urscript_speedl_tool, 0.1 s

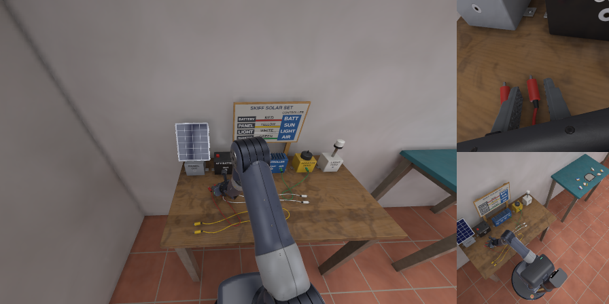R -71 734 588, -42 65 63, 83 0 56, 31. Base. Camera 754, 0 62 78, 100 0 0

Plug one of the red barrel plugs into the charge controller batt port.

speedl(in_tool([-0.010, -0.001, 0.014, 0.00, 0.00, 0.00]), a=5)
rq_move(182)
set_base([0.000, 0.000, 0.00])
